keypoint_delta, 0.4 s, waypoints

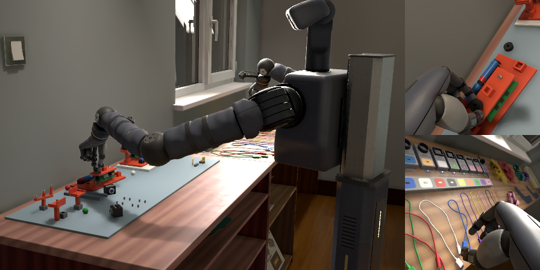R 243 339 2162, 8 100 4, -27 -1 96, 13, tips 15 27 124, 15 66 126, 7 44 74, -10 40 66, -22 39 60. L -363 476 1649, 0 100 -1, 65 -1 -76, 7, tips 15 -31 124, 15 -63 125, 7 -44 71, -10 -40 63, -21 -39 57. Base. Camera 551, 0 21 98, 100 -2 0

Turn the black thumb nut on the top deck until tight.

R500500500499501505501501496t500500500i500500500m500500500r500500500l500500500 L499499501486501504514500502t502483494i503518494m500500496r500499496l500499496 B500500500
